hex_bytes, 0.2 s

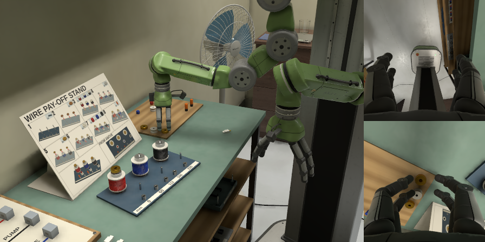R -89 694 1361, 0 100 -1, 3 -1 -100, 43, tips 18 -29 147, 18 29 147, -18 29 146, -18 -29 146. L 255 577 872, 0 100 0, -74 0 67, 126, tips 18 74 147, 18 -74 147, -18 -74 147, -18 74 147. Base. Camera 748, -1 45 89, 100 3 0

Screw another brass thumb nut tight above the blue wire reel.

8157D480D8058017D1AA2800800800800800800800800800800800800800800800800800800000800800800800800800800800800800800800800800800
